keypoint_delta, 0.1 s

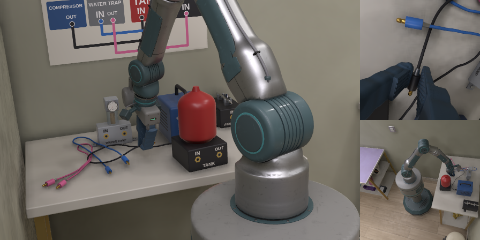R -138 553 1389, -12 96 25, -41 -27 87, 12. Base. Camera 606, -2 33 94, 100 5 0

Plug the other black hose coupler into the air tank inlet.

R512488489500500491505509468 B500500500
